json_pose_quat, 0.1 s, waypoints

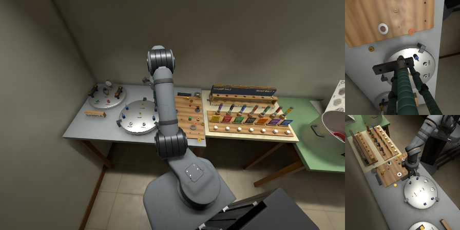R 628 -89 166, 5 6 -100, -100 4 -5, 41. Base. Head -28 51. Camera 7 133 832, 55 -29 -78, -47 -88 0
{"arm": {"position": [0.628, -0.089, 0.166], "rotation": [0.037, -0.692, 0.721, 0.003], "gripper": 0.041}, "base": [0.000, 0.000, 0.000], "head": [-0.490, 0.893]}

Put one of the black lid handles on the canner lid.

{"arm": {"position": [0.608, -0.038, 0.181], "rotation": [0.036, -0.696, 0.718, 0.009], "gripper": 0.031}, "head": [-0.484, 0.891]}
